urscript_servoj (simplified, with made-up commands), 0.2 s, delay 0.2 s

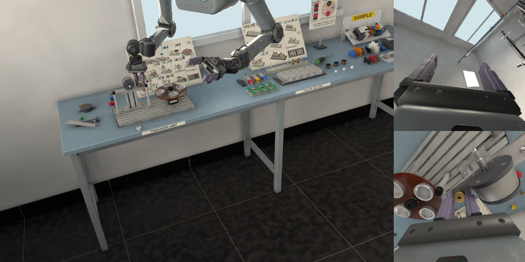R joints -19 18 -19 117 68 -101 104, 281 -279 981, 0 0 -100, 53 -85 0, 26. L joints -37 9 6 126 0 17 36, 423 290 1243, 96 -6 28, 18 90 -40, 94. Torso joints 662. Base. Camera 1477 1243 1871, -61 -58 -55, -64 76 -9
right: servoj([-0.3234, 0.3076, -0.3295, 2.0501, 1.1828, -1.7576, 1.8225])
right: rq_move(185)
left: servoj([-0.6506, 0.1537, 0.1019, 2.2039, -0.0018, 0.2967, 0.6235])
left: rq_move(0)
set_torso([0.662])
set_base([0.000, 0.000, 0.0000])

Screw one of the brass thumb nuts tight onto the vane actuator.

right: servoj([-0.3276, 0.3005, -0.3217, 2.0525, 1.1731, -1.7524, 2.0075])
right: rq_move(145)
set_base([0.000, 0.000, -0.0002])
